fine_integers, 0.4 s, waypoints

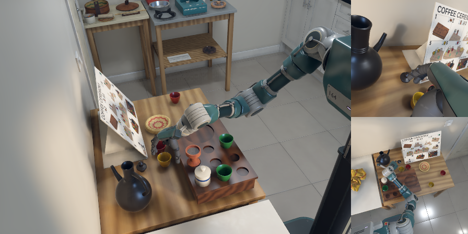R 626 -191 1001, 16 13 -98, 68 -73 2, 86, tips 15 -4 124, 24 97 125, 6 98 125, -9 41 66, -21 39 60. Base. Camera 775 615 1836, -19 -76 -63, -96 28 -6
62595,-19095,100067,-28506,-11276,-3046,8574,1483,-356,12445,2405,9677,12546,599,9759,12542,-945,4055,6568,-2140,3917,5956,0,0,0

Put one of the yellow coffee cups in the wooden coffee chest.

61769,-28455,93692,-28653,-12636,-148,8540,1489,-346,12448,2401,9694,12543,594,9778,12542,-947,4069,6566,-2147,3914,5918,-4,-13,0
